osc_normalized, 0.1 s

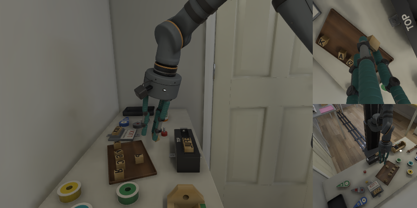R 612 -200 91, 27 -13 -95, -91 -35 -21, 30. Base. Camera 459 311 320, 24 -94 -25, -97 -24 -4

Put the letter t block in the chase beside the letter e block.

[-0.034, -0.007, 0.014, 0.016, 0.040, 0.103, 0.60, 0.000, 0.000, 0.000]
